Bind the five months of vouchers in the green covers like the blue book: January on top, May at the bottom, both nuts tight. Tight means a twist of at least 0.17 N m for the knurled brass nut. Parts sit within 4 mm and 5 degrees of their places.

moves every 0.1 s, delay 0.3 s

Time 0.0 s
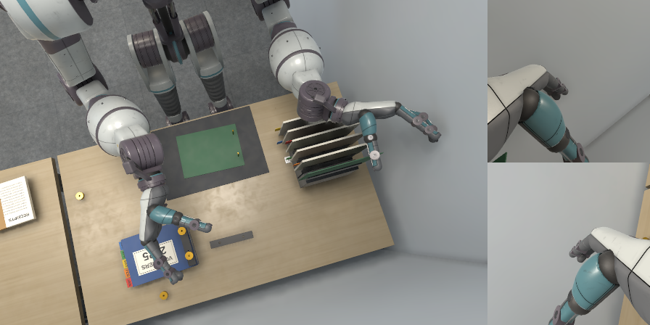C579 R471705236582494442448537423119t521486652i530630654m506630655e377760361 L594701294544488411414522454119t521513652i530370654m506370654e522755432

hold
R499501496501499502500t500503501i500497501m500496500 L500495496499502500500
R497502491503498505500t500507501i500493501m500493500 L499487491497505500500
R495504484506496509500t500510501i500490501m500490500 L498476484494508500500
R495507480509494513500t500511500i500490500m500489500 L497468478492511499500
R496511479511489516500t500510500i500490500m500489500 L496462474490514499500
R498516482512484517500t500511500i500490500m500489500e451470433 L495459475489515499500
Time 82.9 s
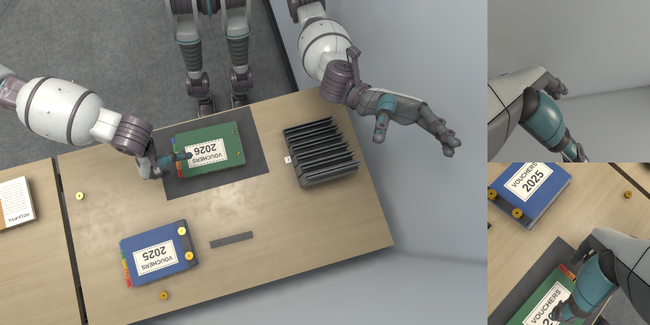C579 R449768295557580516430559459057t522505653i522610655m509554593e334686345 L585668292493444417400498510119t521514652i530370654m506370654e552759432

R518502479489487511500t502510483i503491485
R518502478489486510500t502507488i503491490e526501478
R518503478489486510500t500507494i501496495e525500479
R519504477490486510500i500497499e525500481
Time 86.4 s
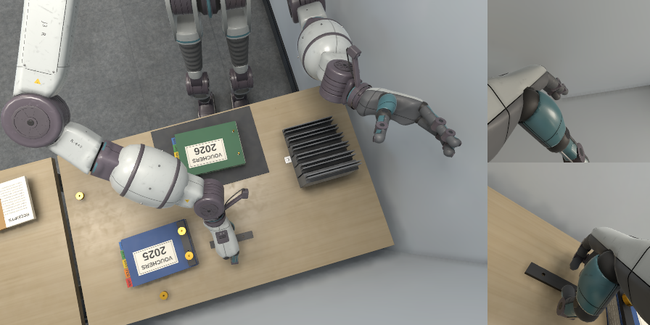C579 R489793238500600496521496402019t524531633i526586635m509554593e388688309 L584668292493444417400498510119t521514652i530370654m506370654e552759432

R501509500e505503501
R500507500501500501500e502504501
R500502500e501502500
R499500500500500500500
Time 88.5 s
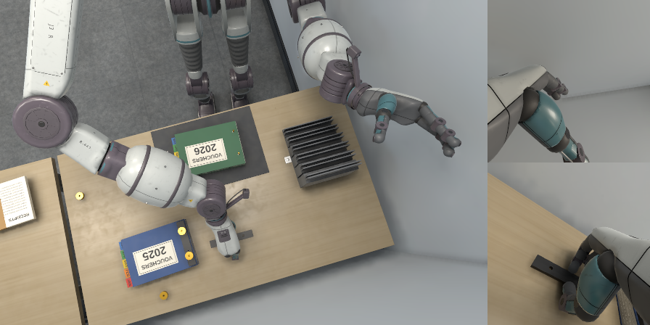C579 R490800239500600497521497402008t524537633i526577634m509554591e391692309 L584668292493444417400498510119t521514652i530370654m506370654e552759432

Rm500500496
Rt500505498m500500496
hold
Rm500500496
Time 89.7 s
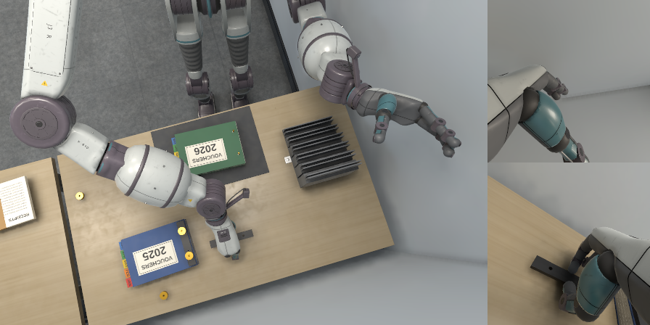C579 R490795239500600496521496402008t524537633i527576635m509555579e389691309 L585668292493444417400498510119t521514652i530370654m506370654e552759432

R501450513500495500500e481470495
R501450517501493500500e481470496
R501454523501489501500
R502459529501485500500
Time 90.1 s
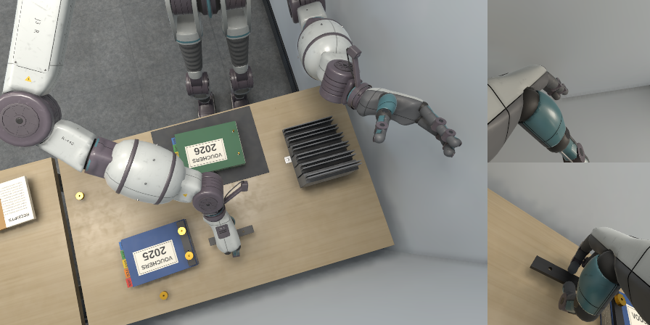C579 R490782243500600495526496403008t524537633i527576636m509556578e385684308 L584668292493444418400498510119t521514652i530370654m506370654e552759432

R502472533501482500500
R501483533501481500500e482481503
R501492532501480500500e486483502
R502497532502480500500
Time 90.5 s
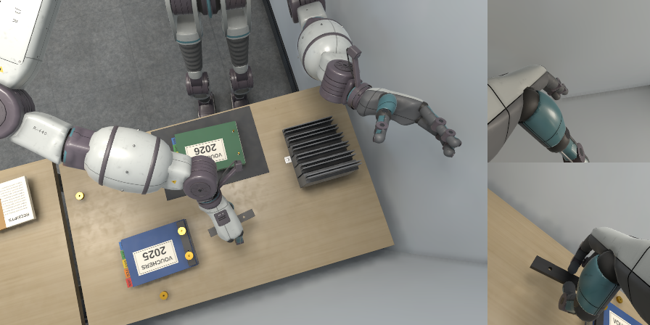C579 R491765253501600496541496409008t524537633i527576636m509556578e376673308 L585668292493444417400498510119t521514652i530370654m506370654e552759432

R502500532502480500500
R501500531501480500500
R501500531501480500500
R501501532501480500500e497482499
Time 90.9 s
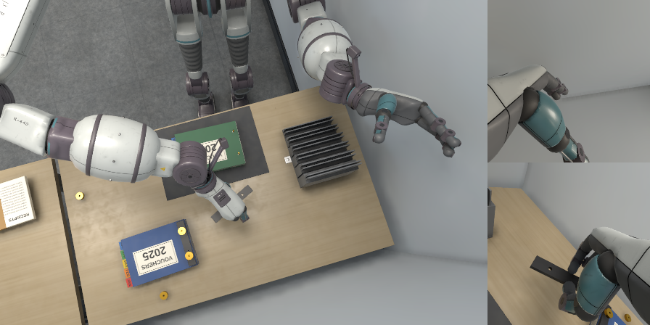C579 R492762266501600497565497424008t525537633i527576636m509556578e369667309 L585668292493444417400498510119t521514652i530370654m506370654e552759432

R502500532501480500500e500479497
R502500531501480500500e502478495
R501502531502480500500e505478494
R501501530501480500500e509475492
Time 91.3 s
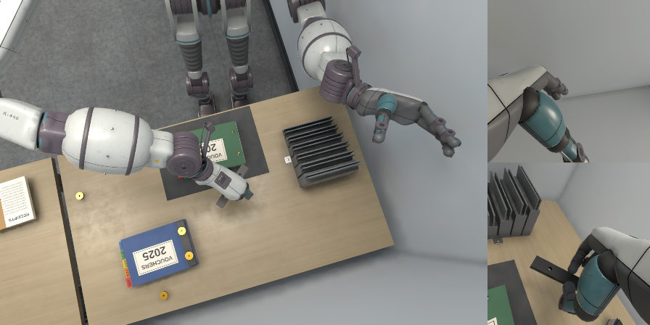C579 R493761281502600497585497448008t524537633i527576636m509556578e366660309 L584667292493444418400498510119t521514652i530370654m506370654e552759432

R501500530501480500500
R501504533502480500500
R502507533502480500500
R502512533501480500500
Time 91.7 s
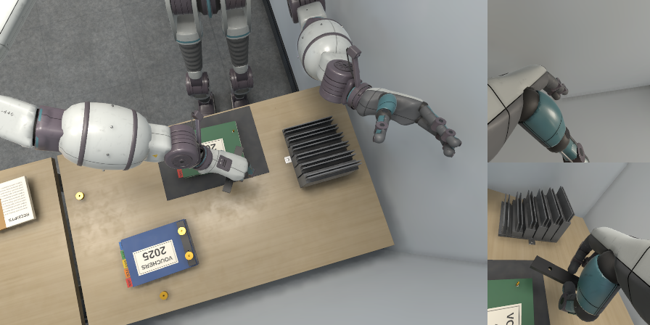C579 R493762293502600498597497474008t525537633i527576636m509556578e369650307 L584668292493444417400498510119t521514652i530370654m506370654e552759432

R502522535501481501500
R501531535501482501500
R501536530501486500500
R501535524501490500500
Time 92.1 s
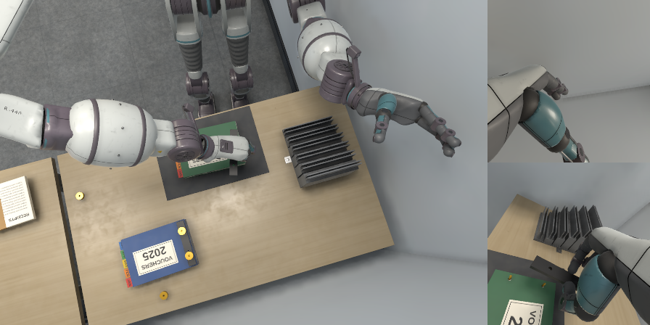C579 R494767307503600499600497501008t525537633i527576636m509556578e379642302 L584668292493444417400498510119t521514652i530370654m506370654e552759432

R500529517501493500500
R500518511500496500500
R500509505
hold
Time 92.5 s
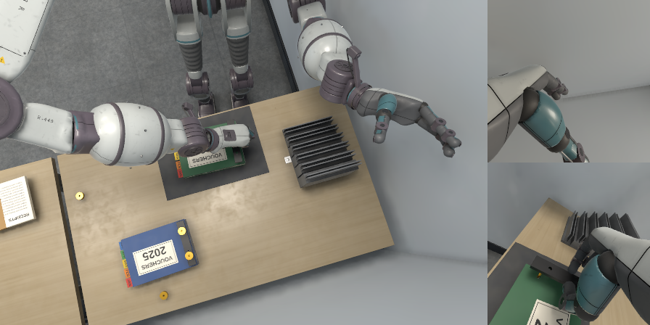C579 R495780317502600500599498517008t525537633i527576636m509556578e387646299 L585668292493444417400498510119t521514652i530370654m506370654e552759432

hold
hold
hold
R500500500500499500500
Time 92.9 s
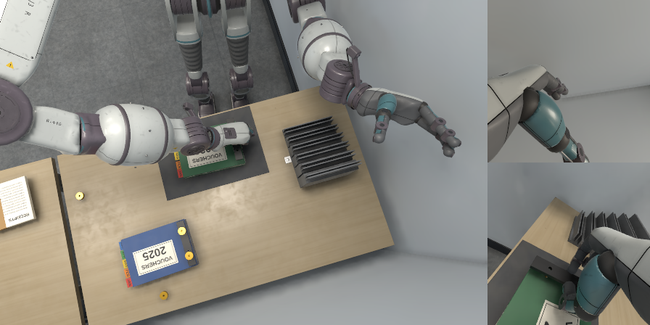C579 R495783319502600500598498519008t525537633i527576636m509556578e389650299 L584668292493444417400498510119t521514652i530370654m506370654e552759432

R501501499
R503503498501500499500
R503505498
R502504498501501500500
R502503498501501500500
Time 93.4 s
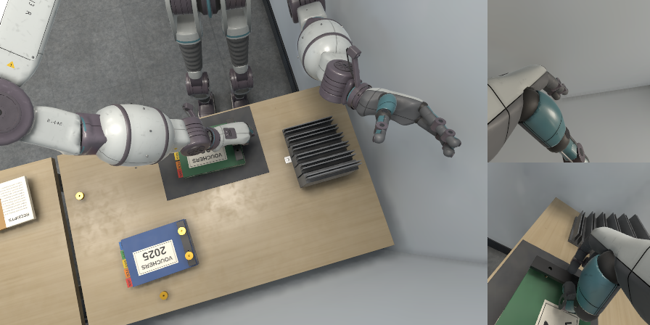C579 R495783319502600500598498520008t525537633i527576636m509556578e390649298 L584668292493444417400498510119t521514652i530370654m506370654e552759432

R501503499
R501504500
R500505500
R500505500
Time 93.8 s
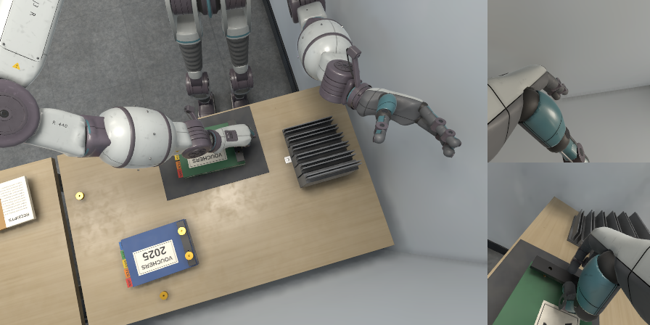C579 R496785318503600502598497518008t525537633i527576636m509556578e393649298 L584668292493444417400498510119t521514652i530370654m506370654e552759432

R500505500
R500506500
R500508500
R500507500
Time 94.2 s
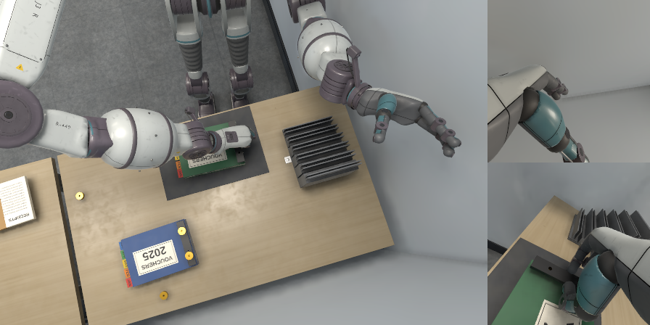C579 R496787318503600502598497518008t525537633i527576636m509556578e393651298 L584668292493444417400498510119t521514652i530370654m506370654e552759432

hold
hold
hold
hold
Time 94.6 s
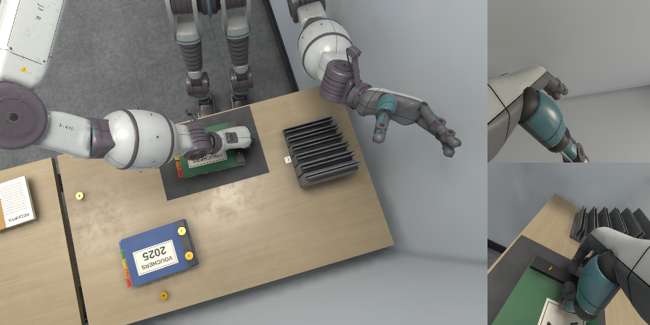C579 R496790318503600502598497518008t525537633i527576636m509556578e394654298 L585668292493444417400498510119t521514652i530370654m506370654e552759432

hold
hold
R500499500
hold
Ri501494496
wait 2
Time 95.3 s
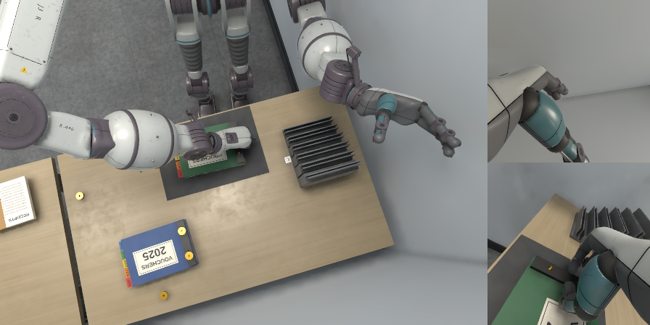C579 R496789318503600502598497518008t525537633i527576636m509556578e394654298 L584668292493444417400498510119t521514652i530370654m506370654e552759432

Rt500503499i500497499
Rt499500500i500500501
Rt500499500i500501501
Ri500501500
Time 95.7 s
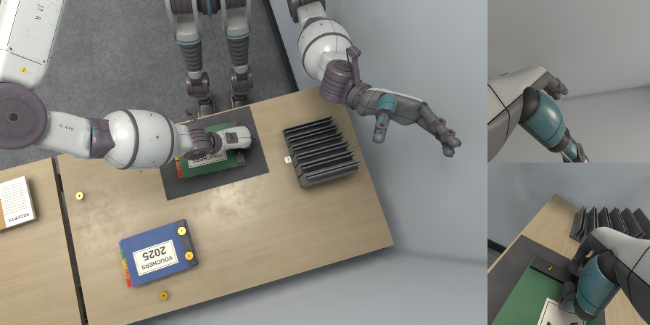C579 R496789318503600502598497518008t525537633i527576635m509556578e393653298 L584668292493444417400498510119t521514652i530370654m506370654e552759432

Rt500498500i500502500
Rt500498500
Rt500495500i499506500m500499505
Rt500497500m500498509
Rm500499510
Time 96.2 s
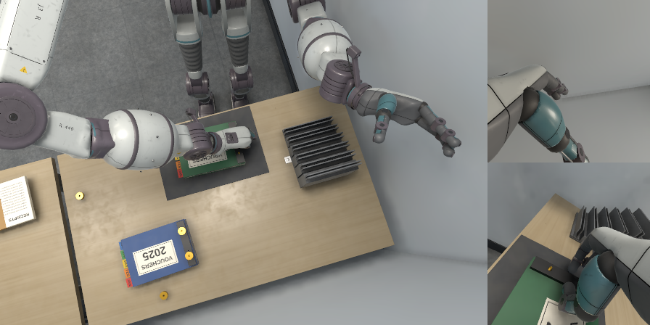C579 R496789318503600502598497518011t524536633i527578636m509556578e394653298 L585668292493444417400498510119t521514652i530370654m506370654e552759432

Rm500500508
R500495500m500500506
R499486499
R497481495499503498500t500498500i500503500
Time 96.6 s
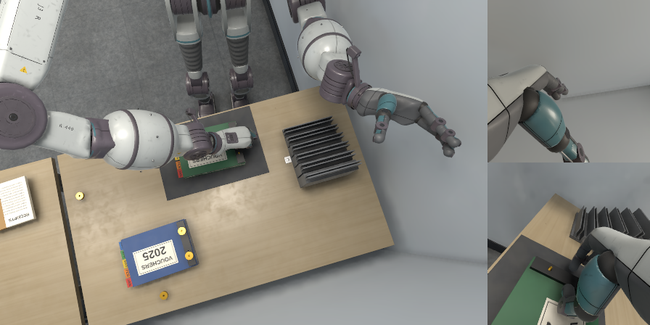C579 R496789318503600502598497518016t524532633i526583636m509554588e394653298 L584668292493444417400498510119t521514652i530370654m506370654e552759432

R494484488497507497500
R488489481496511495500
R485489472494515493500
R483489468493517492500
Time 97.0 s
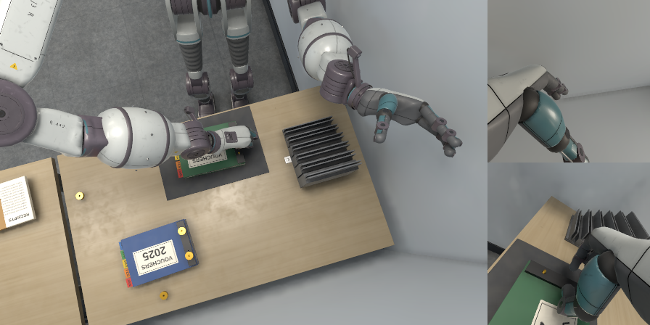C579 R496784316505600501599495516017t524532633i526585636m509554592e390651299 L585668292493444417400498510119t521514652i530370654m506370654e552759432

R482489467493517493500
R483488466492517493500
R484489467492518492500
R483490467492518492500
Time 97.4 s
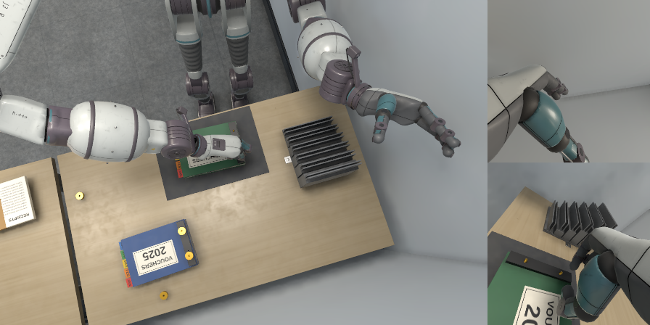C579 R489779303513599490599487493019t524531633i526586636m509554592e358671316 L584668292493444417401498510119t521514652i530370654m506370654e552759433

R483489467492518492500
R483489467492518492500e480535539
R483492467493518493500
R484492465493519493500
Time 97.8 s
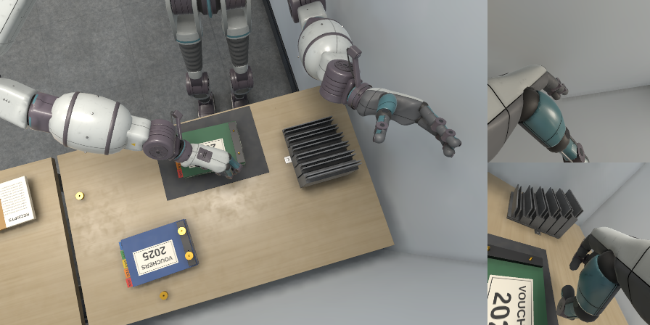C579 R482774289518595476592475471019t524531633i526586636m509554592e344687334 L584668292493444417401498510119t521514652i530370654m506370654e552759433

R485493465494519493500
R483495465495519494500
R483496464496520494500
R484498464497520495500
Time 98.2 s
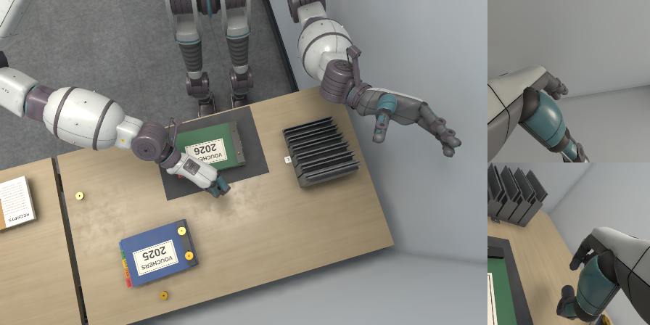C579 R474770275519591464579464451019t524531633i526586636m509554592e340699346 L585668292493444417400498510119t521514652i530370654m506370654e552759432

R485500463498520495500e512524510
R485502462499520496500
R485504462501520496500
R485506463502520497500
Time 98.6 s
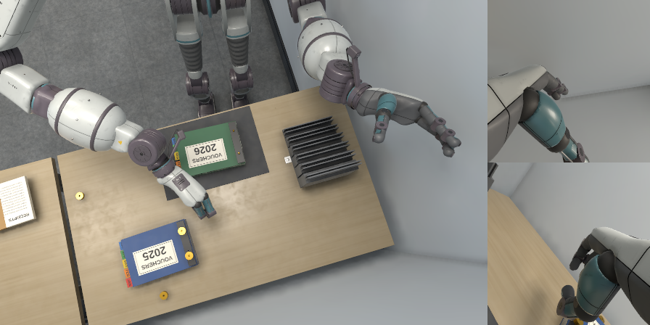C579 R467769261515589457563458435019t524531633i526586636m509554592e342707352 L584668292493444417400498510119t521514652i530370654m506370654e552759432

R485507462503520497500
R486509462505519497500e523512489
R485510462506519497500e523508485
R485510462507519497500
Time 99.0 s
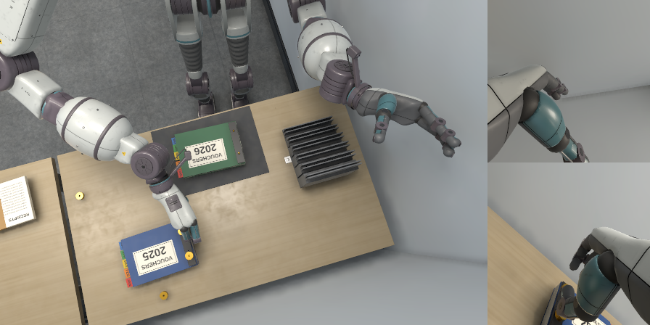C579 R460770246508590456540457419019t524531633i526586636m509554592e348714352 L584668292493444417400498510119t521514652i530370654m506370654e552759432

R486514464508518498500
R486514463509517498500
R486514463509518498500
R486515463509518498500e532501478
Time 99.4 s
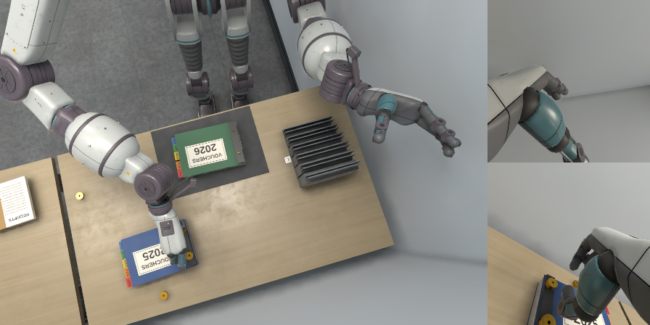C579 R452775231501593464515464408019t524531633i526586636m509554592e357718347 L584668292493444417400498510119t521514652i530370654m506370654e552759432

R486515463509517498500
R485514462509517498500
R486515463509518498500
R487513466509517498500
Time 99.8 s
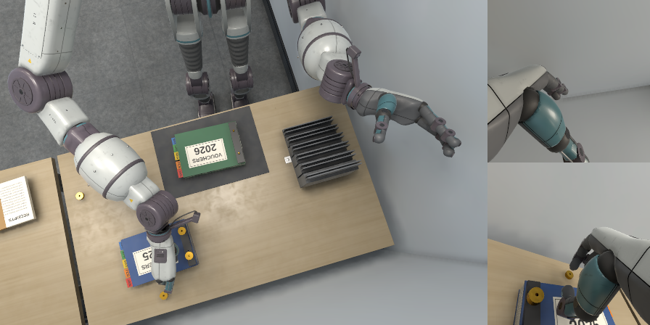C579 R444781214497598478487478403019t524531633i526586636m509554592e372719337 L585668292493444417400498510119t521514652i530370654m506370654e552759432

R488512469508515498500
R490510474506512499500
R493507482504508499500
R497503490502505500500
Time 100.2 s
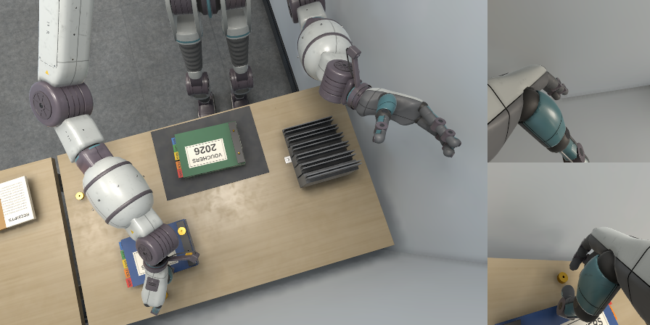C579 R439787202497600491466491406019t524531633i526586636m509554592e384719329 L585668292493444417400498509119t521514652i530370654m506370654e552759432

R499501496
hold
hold
hold
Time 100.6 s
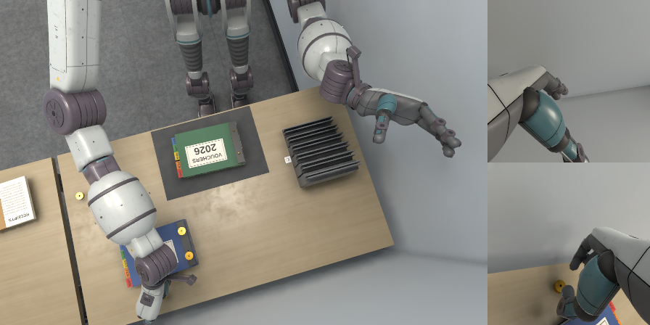C579 R436789196498600497456497410019t524531633i526586636m509554592e394716323 L584668292493444417400498510119t521514652i530370654m506370654e552759432

hold
hold
R501501500
hold
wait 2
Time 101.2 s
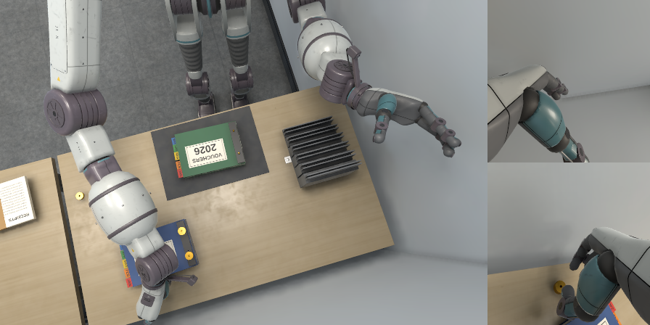C579 R436789196498600497456496410019t524531633i526586636m509554592e395715323 L585668292493444417400498510119t521514652i530370654m506370654e552759432

R500509501e501499499
R500518502
R500522502
R501519501500499499500
R501515500
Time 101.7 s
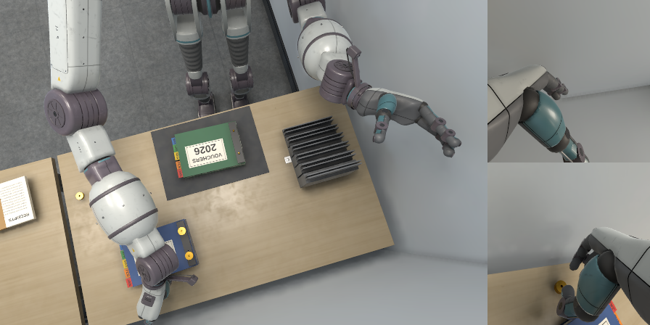C579 R436792196497600497456496410019t524531633i526586636m509554592e396716323 L584668292493444417400498510119t521514652i530370654m506370654e552759432

R500512500500500500500
R500507501
hold
hold
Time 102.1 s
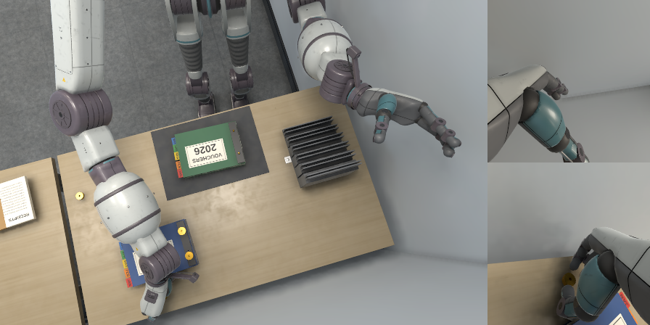C579 R436798196498600497457496410019t524531633i526586636m509554592e398717323 L585668292493444417400498510119t521514652i530370654m506370654e552759432

hold
Rt500501500i500498500
Rt500505500i500495500
hold
Ri501495500
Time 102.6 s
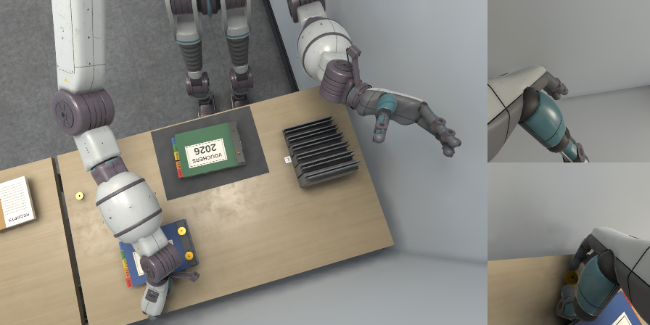C579 R436800197498600497457496410019t524531633i526586635m509554592e399717323 L584668292493444417400498510119t521514652i530370654m506370654e552759433

Ri501495500
Ri501495500
R499500499t500502500i500495500
Rt500498500i499500500
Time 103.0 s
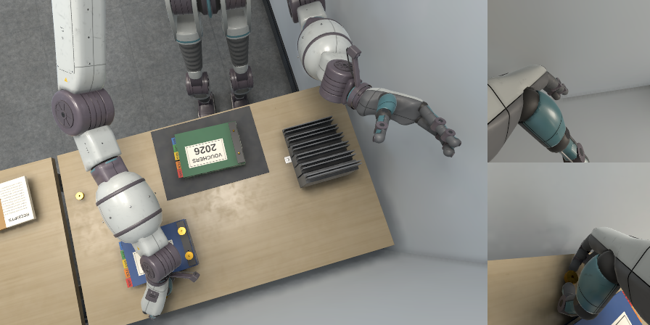C579 R436800197498600497457496410011t524535633i526580635m509554592e399717323 L585668292493444417400498510119t521514652i530370654m506370654e552759432

R500501500t500500499i500499499m500500499
Rt500503498i500497498m500500496
Rt500505498i501496498
Rt500504499m500500496
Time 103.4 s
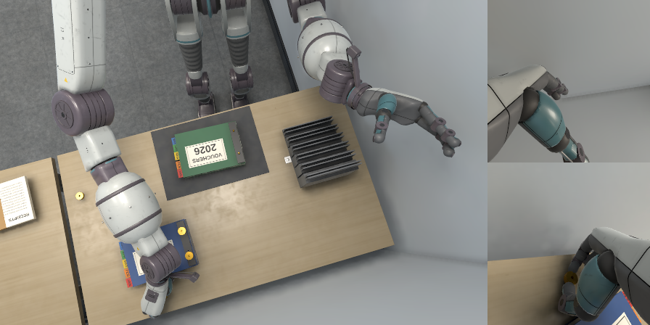C579 R436800197498600497457496410010t524535633i526577635m509554592e399717323 L585668292493444417400498510119t521514652i530370654m506370654e552759432

Rt500504500i501495499m500500496
R500501500m500500496
Rt500505499m500500496
R500502500i501495498m500500496
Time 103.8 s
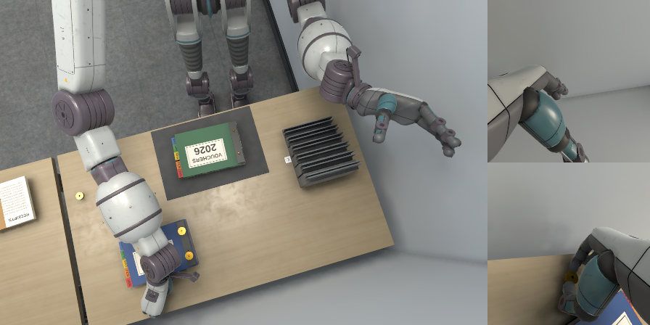C579 R436800197498600497457496410008t524537632i527576634m509554587e399717323 L584668292493444417400498510119t521514652i530370654m506370654e552759432

hold
Rm500500496
hold
hold
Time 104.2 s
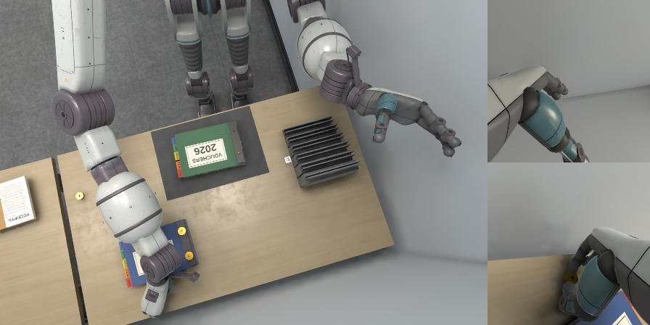C579 R436800197498600497457496410008t524537633i527576635m509554583e399717323 L585668292493444417400498510119t521514652i530370654m506370654e552759432

R500496500t501505499m500502499
R500490501
R502483503500498500500
R504478508500496500500
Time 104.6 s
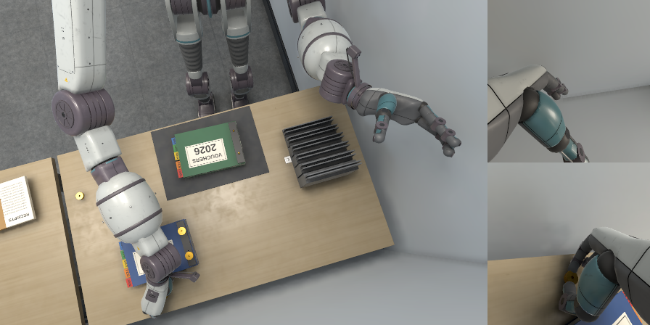C579 R436800197498600497457496410008t524537633i527576635m509554579e399717323 L585668292493444417400498510119t521514652i530370654m506370654e552759432

R507470515500494500500
R510463521500492500500
R513458526501489500500e464495509
R516460531501485499500e463493510
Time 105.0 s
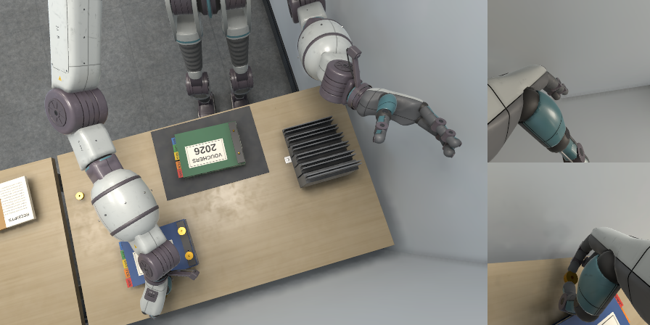C579 R438793199498600496460496408009t524537633i527576635m509556579e395717324 L585668292493444417400498510119t521514652i530370654m506370654e552759432

R517469533501482499500e465494511
R517478533501480500500
R516489532502480500500
R516493530501480499500
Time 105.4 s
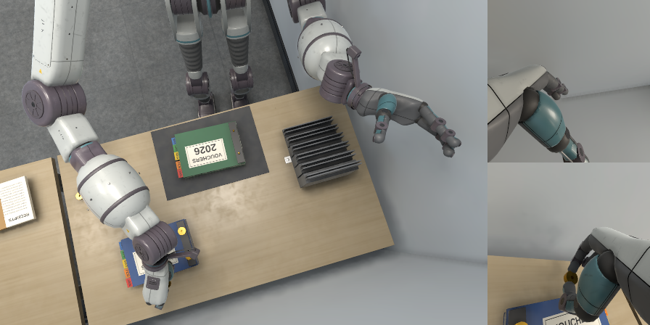C579 R444776210499600496477495403009t524537633i527576635m509556579e381716329 L585668292493444417400498510119t521514652i530370654m506370654e552759432

R515496528501480499500
R515500529501479499500
R515501528501479499500
R515501528501479499500
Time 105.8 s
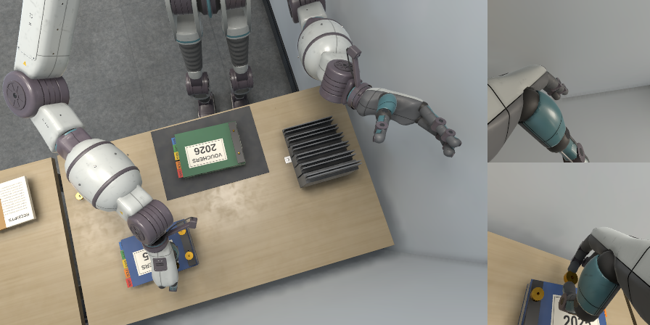C579 R451771224499600496508496400009t524537633i527576635m509556579e367714335 L585668292493444417400498510119t521514652i530370654m506370654e552759432

R515500528501480499500e484490504
R515500528501480499500
R515499527501480499500
R515501528501479499500
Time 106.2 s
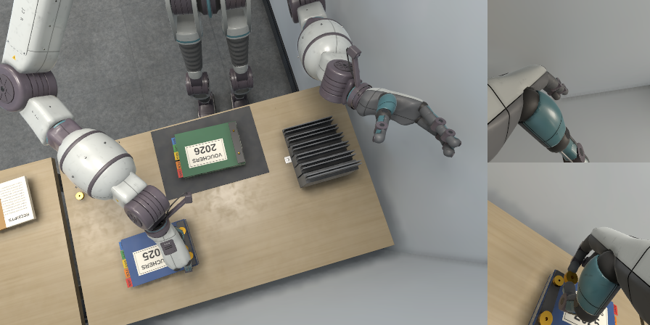C579 R457771236501600496537496407009t524537633i527576635m509556579e360712338 L584668292493444417400498510119t521514652i530370654m506370654e552759432

R515500528500479499500
R515500528501480499500
R514500527501480499500
R515501527501480500500
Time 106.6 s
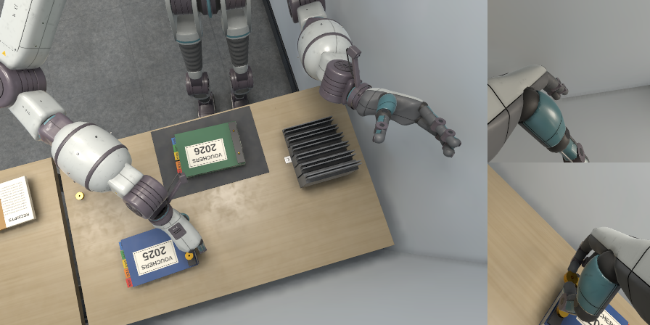C579 R463771246502600496559496419009t524537633i527576635m509556579e357709338 L584668292493444417400498510119t521514652i530370654m506370654e552759432

R515500527500479500500
R515500527501479499500
R514500527501480499500
R515500527501480499500
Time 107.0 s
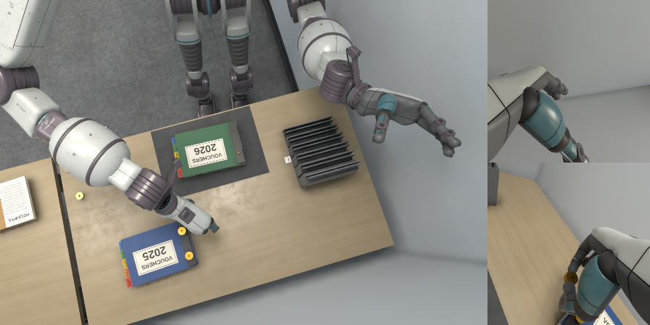C579 R470771258502600497581496442009t524537633i527576635m509556579e354705338 L584668292493444417400498510119t521514652i530370654m506370654e552759432

R515500527500480500500
R515500527500480500500
R515501527501480500500
R515501527501479500500
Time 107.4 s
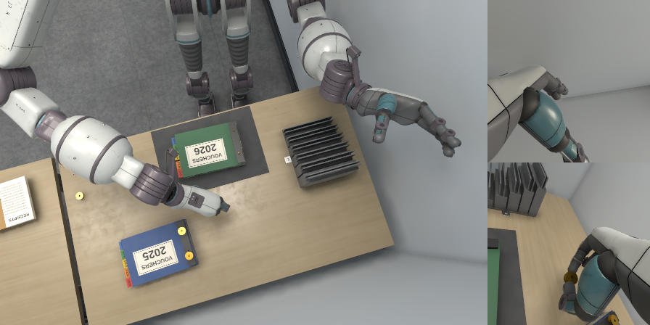C579 R476771270504600498594496467009t524537633i527576635m509556579e354704336 L584668292493444417400498510119t521514652i530370654m506370654e552759432

R516502528501479500500
R517504529501480500500e512501491
R517507530501480500500
R517508531500480500500
